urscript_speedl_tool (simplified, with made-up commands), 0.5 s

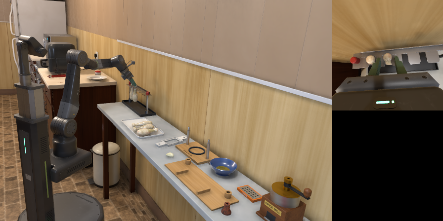R -221 506 2161, 49 81 32, 48 5 -88, 38. Base. Camera 691, 2 31 95, 100 -6 0

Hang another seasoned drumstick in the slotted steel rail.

speedl(in_tool([-0.097, 0.165, -0.063, -0.02, 0.00, -0.01]), a=5)
rq_move(166)
set_base([0.000, 0.000, 0.000])
